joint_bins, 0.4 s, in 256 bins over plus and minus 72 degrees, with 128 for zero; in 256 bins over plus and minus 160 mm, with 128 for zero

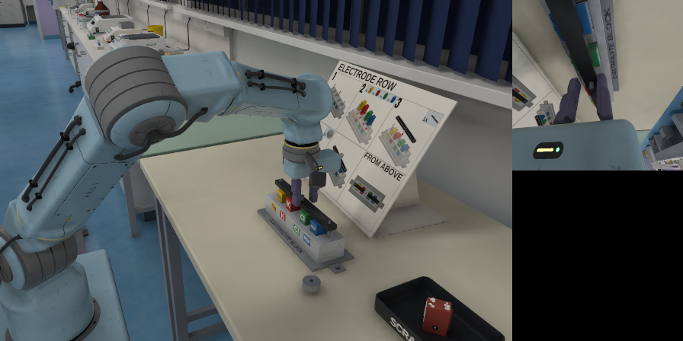R joints 59 41 74 99 -67 86 -90, 531 -105 83, -1 0 -100, -100 0 1, 26. Torso joints 385. Base. Camera 153 -728 484, 38 82 -43, 91 -42 -1

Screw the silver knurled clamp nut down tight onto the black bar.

129 127 129 128 129 128 128 100 128 128 128 128
